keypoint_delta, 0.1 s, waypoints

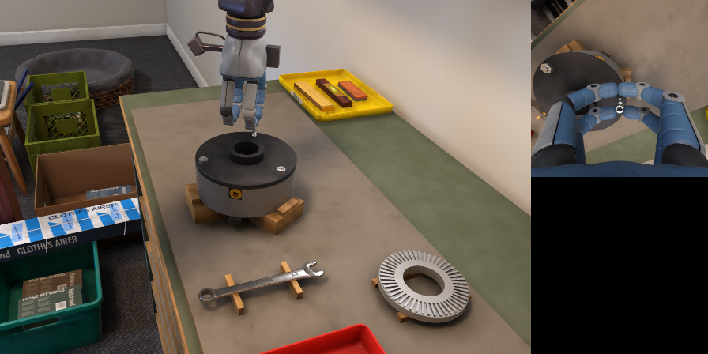R -21 360 692, 0 100 -1, 16 1 99, 0, tips 18 -8 130, 18 6 130, -18 12 131, -18 -12 131. Base. Camera 483, 2 56 83, 100 -4 0

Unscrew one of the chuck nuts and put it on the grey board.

R495500510498500500502500500t500501499i500498499m500496498r500504497 B500500500
